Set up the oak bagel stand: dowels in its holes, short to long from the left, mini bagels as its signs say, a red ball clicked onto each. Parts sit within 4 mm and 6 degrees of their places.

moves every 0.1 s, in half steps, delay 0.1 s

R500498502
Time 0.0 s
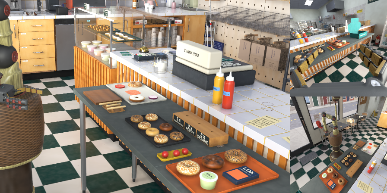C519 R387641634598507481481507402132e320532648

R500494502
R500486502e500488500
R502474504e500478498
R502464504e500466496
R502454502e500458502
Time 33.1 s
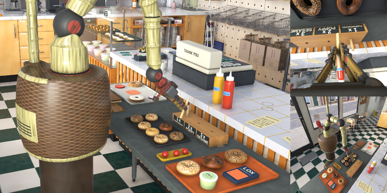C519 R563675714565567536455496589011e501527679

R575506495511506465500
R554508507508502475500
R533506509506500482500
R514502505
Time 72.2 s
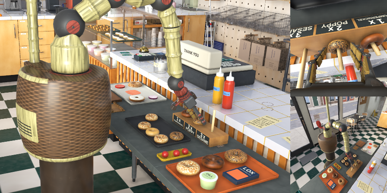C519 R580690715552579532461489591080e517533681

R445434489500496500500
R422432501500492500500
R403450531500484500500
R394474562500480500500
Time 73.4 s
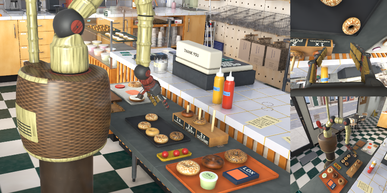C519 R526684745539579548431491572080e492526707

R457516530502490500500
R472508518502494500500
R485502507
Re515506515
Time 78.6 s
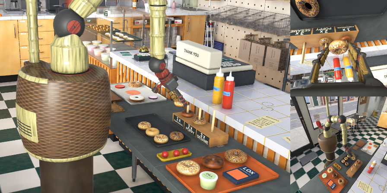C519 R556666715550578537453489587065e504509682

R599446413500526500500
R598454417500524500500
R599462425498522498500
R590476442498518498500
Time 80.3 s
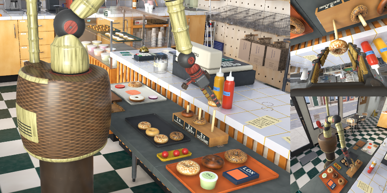C519 R592655690558578523476489596065e511504662

hold
R500520498
R500544498
R498564498
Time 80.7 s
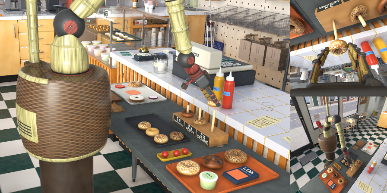C519 R592658689558578523476489596065e514508663

R500568500
R498582500
R496592498
R494590497
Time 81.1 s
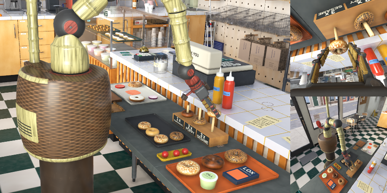C519 R593674689558578523476489596065e520523664

R494576497
R494554499
R494534499500500500515
R496512500
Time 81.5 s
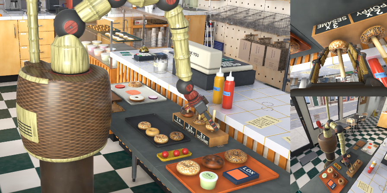C519 R593689689558578523476489596065e523535665

hold
R498496500
hold
hold
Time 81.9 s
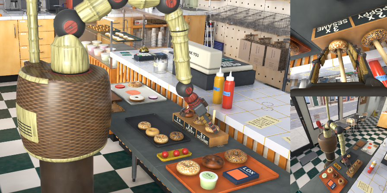C519 R592690689558578523476489596068e523535665

hold
hold
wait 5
R496494500
hold
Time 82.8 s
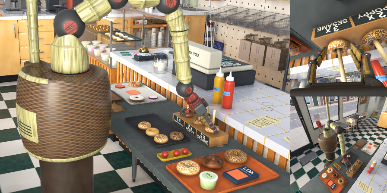C519 R593690689558578523476489596080e523535665

hold
hold
R485478493
R467458487
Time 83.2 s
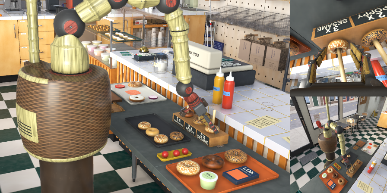C519 R592689689558578523476489596080e523534665

R441438484500506500500
R419434488500514500500
R398452500500528500500
R382480511500542500500
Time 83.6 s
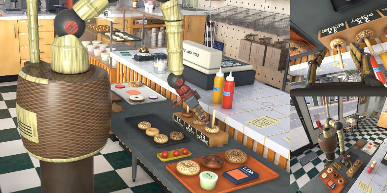C519 R580679686559578520482489598080e518523666

R380514517498548502500
R390532516498546502500
R409540512498538502500
R427536507498530500500
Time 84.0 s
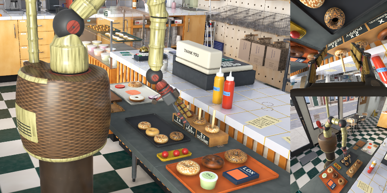C519 R555683690562579498516489598080e507524687

R451524504500520500500
R468516501500512500500
R486506501500506500500
R492502499
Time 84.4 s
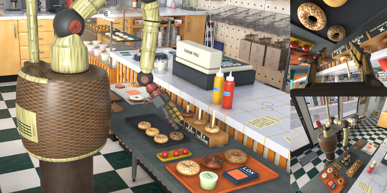C519 R548687691561579492526490596080e503528695

Re519502512
Re517500510
hold
hold
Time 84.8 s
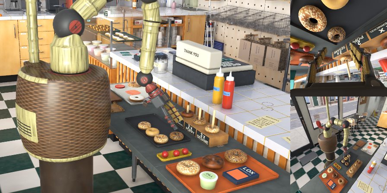C519 R548687691561579492527490596080e504528696

R500520498
R500544498
R498558498
R500552500502500500500
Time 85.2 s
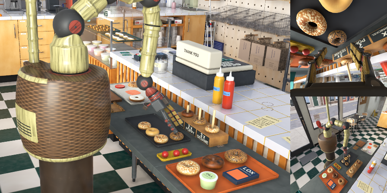C519 R548695691561579491527490596080e506536698

R498542500
R498530498
R496514498
hold
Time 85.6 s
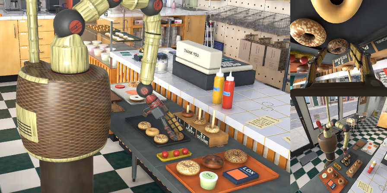C519 R548702691561579492527489596080e507542698

R498498498
R498498498500500500485
hold
hold
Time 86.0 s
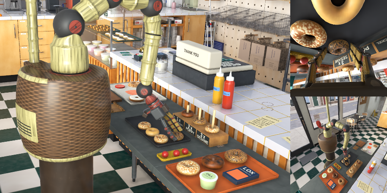C519 R548702691561579492527489596080e507543698

hold
hold
hold
hold
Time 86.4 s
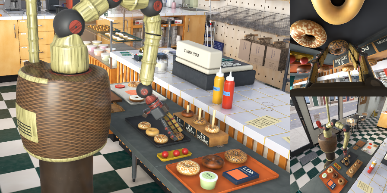C519 R548702691561579492527489596068e507543698

hold
hold
R500498500
hold
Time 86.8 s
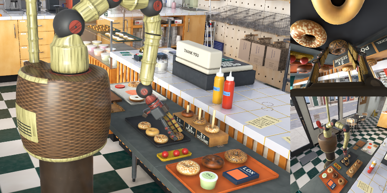C519 R548702691561579492527489596066e507543698

hold
hold
R498474498
R500448498
R508416505500494500500
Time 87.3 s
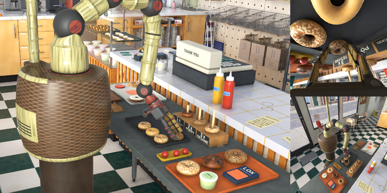C519 R548700691561579492527489596066e507539698

R515400511500484500500
R534390527500466500500
R551394539500452500500
R566398548500442500500
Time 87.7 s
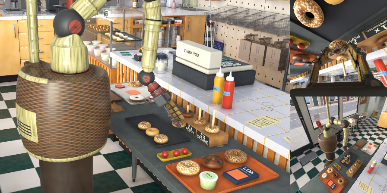C519 R551683694561579499515489598066e505523692

R571402553500438500500
R577420557500444500500
R579442558502454500500
R574468551502470500500
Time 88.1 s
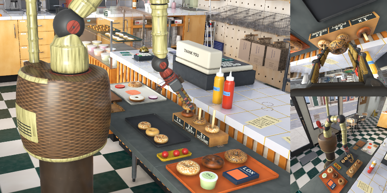C519 R567663706556579525472490595066e506506677

R564486542500482498500
R543498530500492498500
R526500519
R509496509502498500500
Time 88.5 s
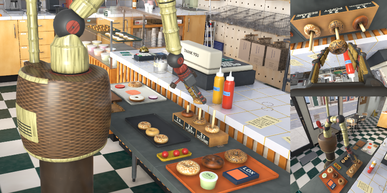C519 R579661714553579531461490591066e508508677

hold
hold
hold
R498520502
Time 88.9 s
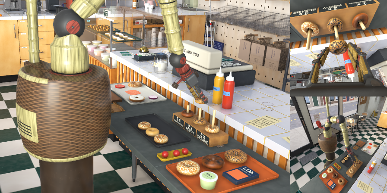C519 R580661714552579532460489591066e509508676

R498544502
R496562502
R498562502500500498500
R496566500
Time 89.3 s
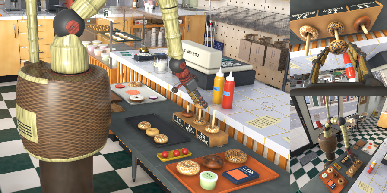C519 R580670715552579532460489591066e513518679

R494564497
R496548498
R496530498500500500514
R498510500
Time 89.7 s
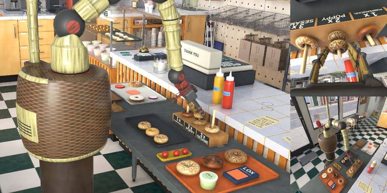C519 R580683715553579532460489591066e516528680

hold
hold
hold
hold
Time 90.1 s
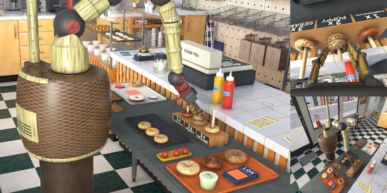C519 R580684715552579532460489591069e516528680

hold
hold
hold
hold
R485478493
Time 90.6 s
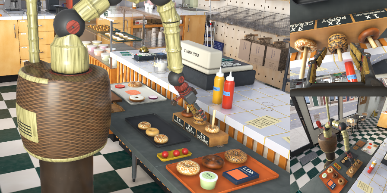C519 R580684715552579532460489591080e516528680

R469458483
R444440479500496500500
R417442480500488500500
R394462494498478500500
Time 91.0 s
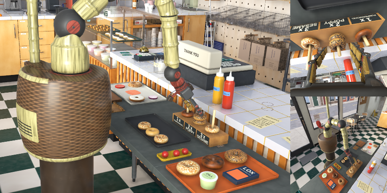C519 R570674711551579534457489590080e512517677

R377492509498468500500
R370516520500464502500
R369526522500462502500
R370530520500462502500
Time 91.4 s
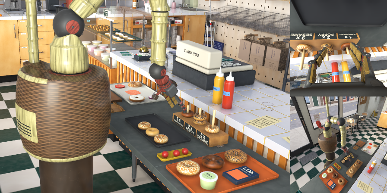C519 R545675714542579544438490578080e508516680

R372532518500462500500
R376536517500464500500
R384538517500466502500
R402534513500470502500
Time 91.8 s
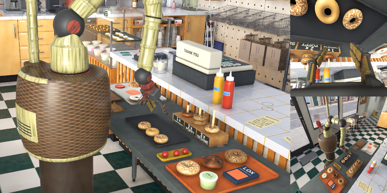C519 R521683718530580552421490560080e506523685

R423526511500476502500
R447518507500484500500
R465510505500490500500
R482506500
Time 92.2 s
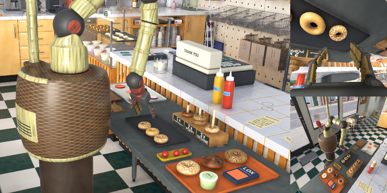C519 R509687720524580555414491550080e505528689

R494500497
Re523508510
Re523504510
hold
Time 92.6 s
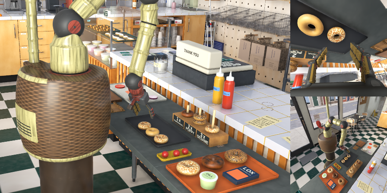C519 R508688720523580555413490549080e506529690

hold
R498520500491498507500
R500542500483498512500
R502554500481498512500
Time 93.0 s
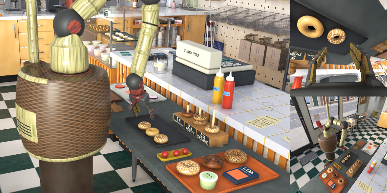C519 R508692720519584551413489549080e506531692

R502550500487498507500
R500540500
R498530496
R498514496
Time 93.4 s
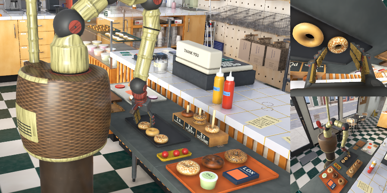C519 R509702720515587546413489549080e507537695

hold
hold
R498496500500500500485
hold
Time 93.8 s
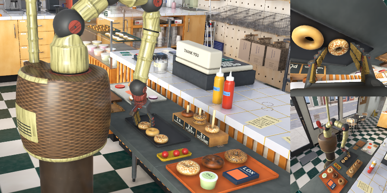C519 R508702720515587546413489549080e507538695

hold
hold
hold
hold
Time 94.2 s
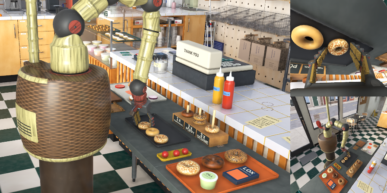C519 R508702720515587546413489549073e507538695

hold
hold
hold
R500498498500500500490
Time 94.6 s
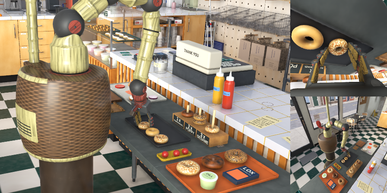C519 R508702720515587546413489549066e507538695

hold
hold
R498498498500500500510
hold
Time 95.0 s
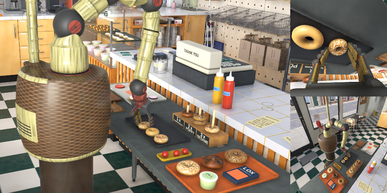C519 R508702720515587546413489549065e507538695

hold
hold
hold
hold
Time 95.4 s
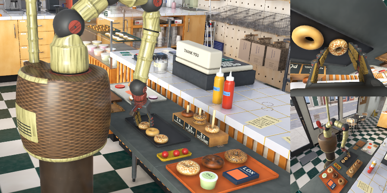C519 R508702720515587546413489549076e507538695

R500496500500500500491
hold
hold
R498498498
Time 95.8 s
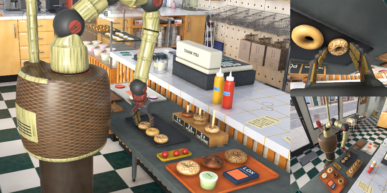C519 R508702720515587546413489549076e507538695

hold
hold
R500498496
hold
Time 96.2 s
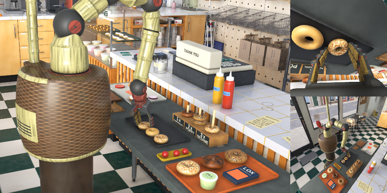C519 R508702720515587546413489549068e507538695

hold
hold
R498500498500500500497
R498500498500500500496
R498498498500500500509
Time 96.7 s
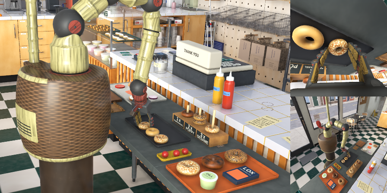C519 R509702720515587546413489549067e508538694

hold
R500498500500500500490
R500486500500500500510
R500464500
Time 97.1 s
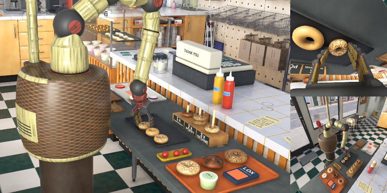C519 R508702720515587546413489549066e508538695

R507434495500502500500
R519410488500506500500
R548404478500512500494
R579416467500518500500
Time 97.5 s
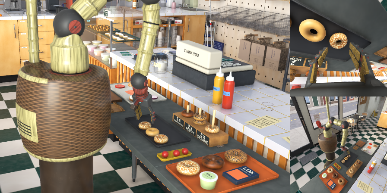C519 R511689719517587546415490551076e505521689

R605432456500524500500
R615440452500526500500
R617442453500526500500
R615444452500526500500
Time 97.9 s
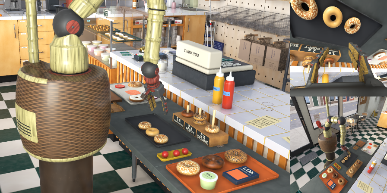C519 R532675710524587542424489564066e508509676

R613444452500528500500
R611442454500528500500
R611442454500526498500
R613444454498526498500
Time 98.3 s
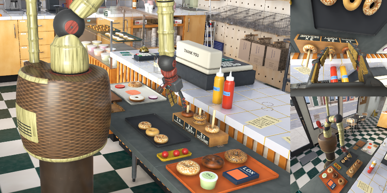C519 R556664700531587538438488577066e510501665

R613450456498526498500
R614458464498524500500
R605472472500518500500
R592484480500514498500
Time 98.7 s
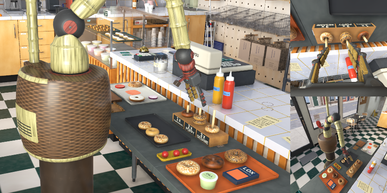C519 R579655692536588532452489587066e513499659

R567494488498510498500
R545498494498506498500
R522498498
R508496499
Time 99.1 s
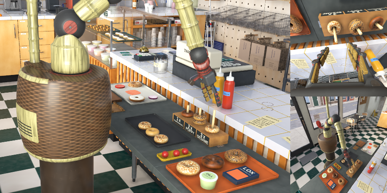C519 R593655689538588529457489589066e516502658

hold
R494498499
hold
hold
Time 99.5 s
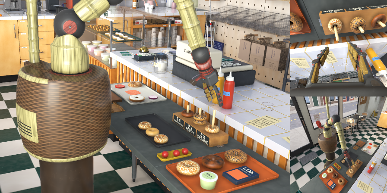C519 R594655689539588529457489590066e516502658

hold
hold
R492496503
hold
hold
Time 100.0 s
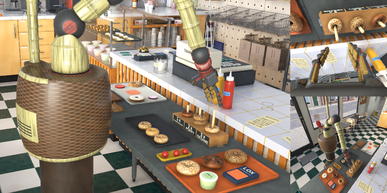C519 R593655690539588529457489589066e516502659

hold
R473504508500496498514
R446514517502492498500
R413524528502486496500
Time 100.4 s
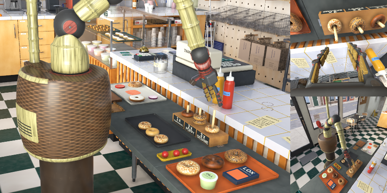C519 R591656691539587530455490589066e515502660

R394528536501482494500
R382534539501480494500
R380536541503478494500
R378540541503476494500
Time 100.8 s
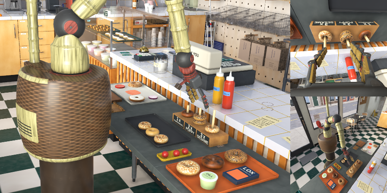C519 R570662698538586535444491583080e511504665

R378542541503476494500
R380542541502478496500
R380544541502478496500
R380544541503478494500
